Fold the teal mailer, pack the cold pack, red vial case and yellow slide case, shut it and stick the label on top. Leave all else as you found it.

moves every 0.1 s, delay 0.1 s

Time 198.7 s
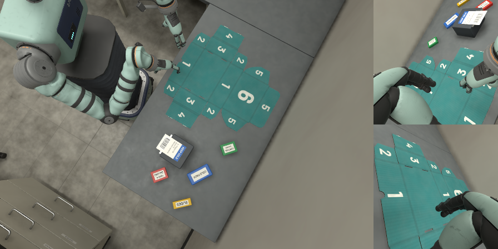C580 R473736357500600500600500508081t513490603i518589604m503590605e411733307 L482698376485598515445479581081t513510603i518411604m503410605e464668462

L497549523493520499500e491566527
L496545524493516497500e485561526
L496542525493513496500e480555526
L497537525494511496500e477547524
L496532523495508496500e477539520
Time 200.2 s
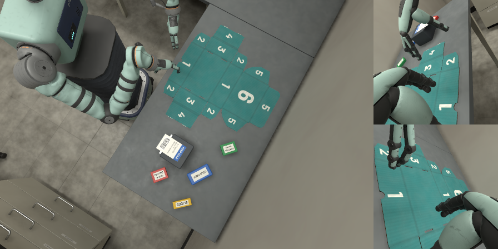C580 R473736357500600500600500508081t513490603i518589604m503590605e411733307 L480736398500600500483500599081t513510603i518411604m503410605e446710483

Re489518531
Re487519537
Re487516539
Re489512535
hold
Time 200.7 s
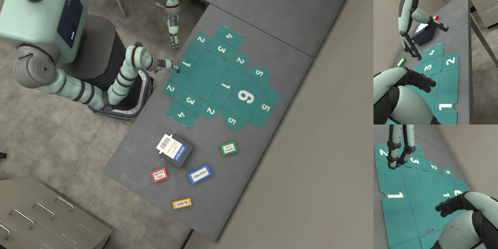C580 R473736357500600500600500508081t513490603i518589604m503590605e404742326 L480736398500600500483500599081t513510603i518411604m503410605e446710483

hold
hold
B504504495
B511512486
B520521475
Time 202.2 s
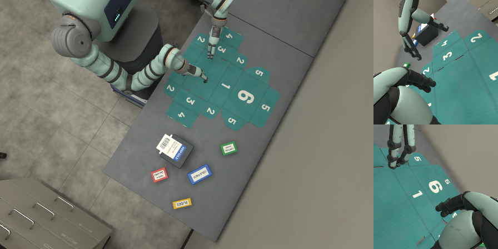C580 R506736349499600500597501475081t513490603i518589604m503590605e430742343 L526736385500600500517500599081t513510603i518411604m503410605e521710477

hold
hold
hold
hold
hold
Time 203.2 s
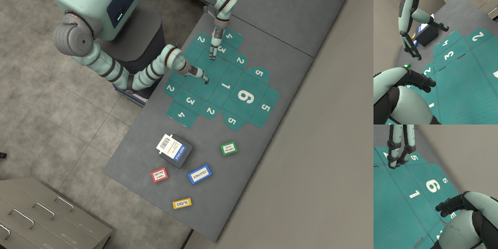C580 R505736349500600500597500474081t513490603i518589604m503590605e431742344 L526736384500600500518500598081t513510603i518411604m503410605e523710477

hold
Ri499500500m500490501
Ri497500500m500463490
Ri496500500m501450470
Ri496500500m502461461
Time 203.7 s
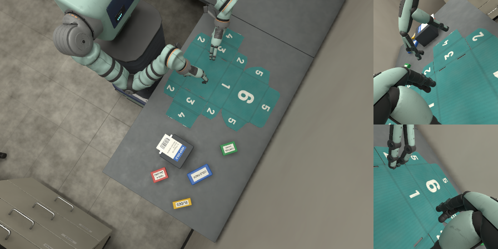C580 R506736349500600500597500474070t513490603i515589604m504555596e431742344 L526736384500600500518500598081t513510603i518411604m503410605e523710477

Rm502481469
Rm501495485
Rm500498494
Rm500500496
R493503507500500499500t500505501i500495501e492502493 L503504494500502500500
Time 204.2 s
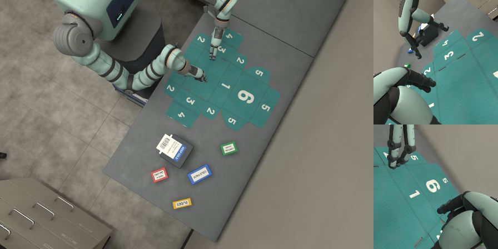C580 R506736349500600500597500474060t513489603i513588604m505536564e431742344 L526736384500600500518500598081t513510603i518411604m503410605e523710477

R481514521499500496500t500509500i500490496e475506481 L511516481500506500500
R471524532498500494500t500511496i500488492e464509478 L514527472499508500500
R467527535499500493500t500513489i500490489e461511490 L510533471499509500500
R467527536499500493500t500512487i500491488e460513504 L505536476499509499500
R469528538499500494500t500511490i500495494e463510507 L501537483499507499500
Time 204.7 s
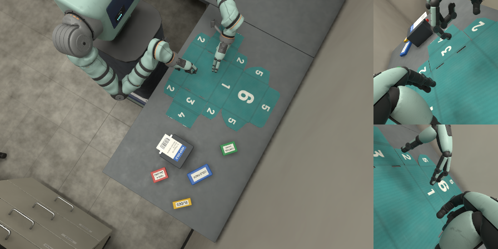C580 R492748364511599497596489474035t513506596i513571595m505537563e412747339 L532751372499600499532501595081t513510603i518411604m503410605e520717462

R477530538499500494500t500504495i500497496e473506502 L499535491500504499500
R492534537499500494500t500503498i500497499e489502500 L499529497
R502530529499500495500t500504499i500499499 L499523499
R503515514t501508499i501495499m500500498 L499517500
Rt500501500i500498500m500500499 L499515501
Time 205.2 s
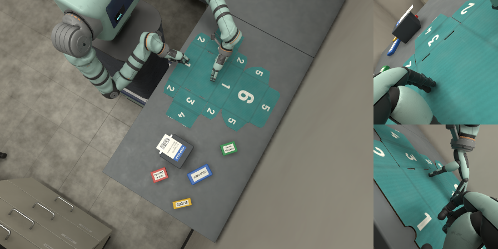C580 R488763381520598494594479474025t513515590i513566591m505537562e406749340 L532764369500600497535503594081t512511603i518411604m504411604e516723458

Rt500504499i501494499m500500498
Rt500497500i500501500m500500501 Lm500499502
hold
Lm500498503
Lt501498501
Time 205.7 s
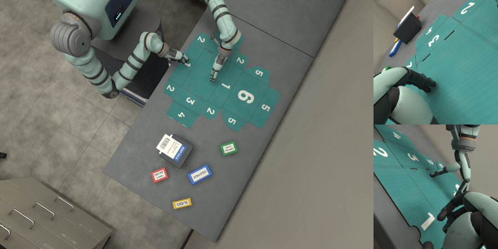C580 R487763381520598494594479474024t513514590i514565591m505537562e406749340 L532764369500600496535503594081t512512603i518411604m503412604e515723458

Lt502497501m500497503
R502498498
Lm500497502
L500514501
Lm500496502
L499514501504500500500t503498501
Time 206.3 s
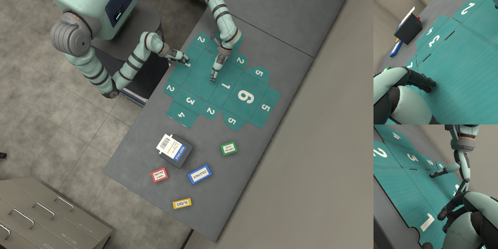C580 R488763381520598494594479474025t513514590i514565591m505537562e406749340 L532764369500600496535504594081t512511603i518411604m504411605e515723458

Lt502497501
R503505497 Lt503497501
R505512496
R508510494 Lm499496500
R511504492
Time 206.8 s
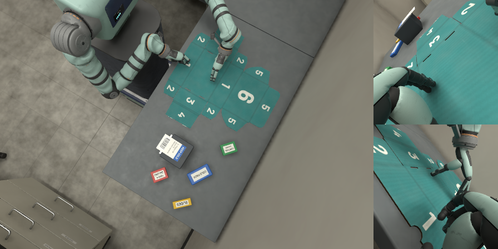C580 R489766380520598494594479474025t513514590i514565591m505537562e407748338 L532764369500600495535504594081t512511603i518411604m504411606e515723458

R509500493 Lm499495500
R508499494 L500514500
R508496494
R507490495t498505499e506498497 Lt505497501m501496501
R509483494500500499500t497507498e509498499
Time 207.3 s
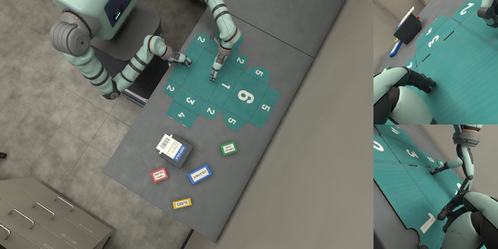C580 R491765378519598495594480474031t516508592i514565591m505537562e409748338 L532764369500600496535504594081t511511603i518411604m502411605e515723458

R512478492t496508497e511499503 Lm501495501
R516476491t497509496e515498504 Lt505497501
R517476490t499501499e517497503 Lm502497500
R519478488e519495501 Lt504497501
R523483485t501497501e520493497
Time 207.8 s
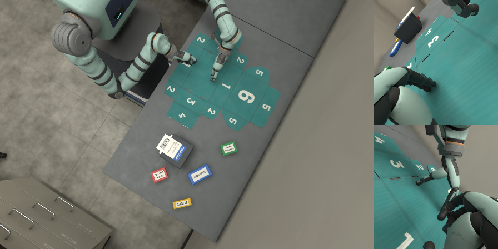C580 R498753374520598495594479474023t512515589i514565591m505537562e417746339 L532764369500600496535503594081t513511603i518411604m504409605e516723458

R525493481e517491490 Lm501498501
R524501478e513490484
R520505475
R516507473 Lm500499501
R512508475
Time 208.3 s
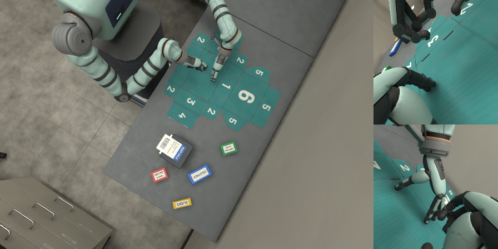C580 R510752363520598494594479474026t513513590i514565591m505537562e423741331 L532764369500600497535503594081t513511603i518411604m504409605e516723458

R509509478 Lt503496501m500499502
R506507486
Lt503495501m500499502
Lt503494501
Lm500500502
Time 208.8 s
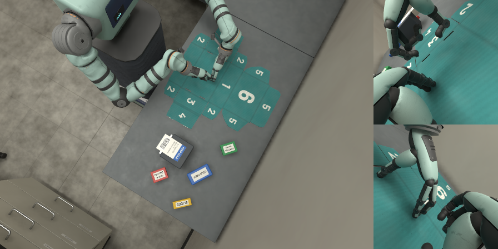C580 R514756356520598494594479474026t513513590i514565591m505537562e422740327 L532764369500600496535503594081t513511603i518411604m504409605e516723458

Lt503495500
Lt503496500
R500500499 Lm500502502
R499501499 Lt504496501
Lt503495501m500503502
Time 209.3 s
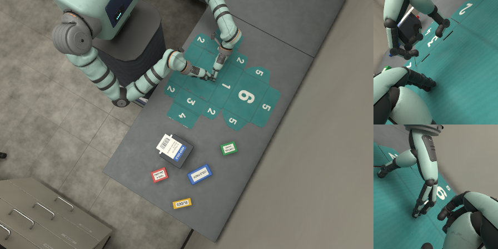C580 R514756356520598494594479474026t513513590i514565591m505537562e422740327 L532764369500600497535503594081t513510602i518411604m504408605e516723458

Lt503495501
Lm500503501
hold
Lm500504501
Lm500504502
hold
Lt502495501m500505503
